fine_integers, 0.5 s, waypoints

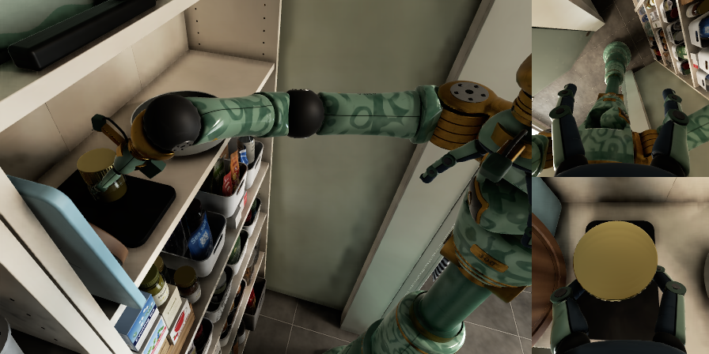R 547 -428 1510, 47 -56 -68, -77 -64 1, 41, tips 0 -28 96, 0 24 96. L 301 -40 1633, 0 0 -100, 0 -100 0, 83, tips 0 50 96, 0 -49 97. Camera 590 -6 1859, -47 -55 -69, -78 62 3
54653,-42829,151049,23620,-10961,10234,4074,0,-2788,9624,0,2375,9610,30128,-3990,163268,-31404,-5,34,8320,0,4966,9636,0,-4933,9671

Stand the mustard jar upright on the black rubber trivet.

54522,-42843,149407,23617,-10957,10233,2590,0,1282,7235,0,-2357,5625,30128,-3983,163269,-31417,-7,20,8320,0,4966,9636,0,-4933,9671
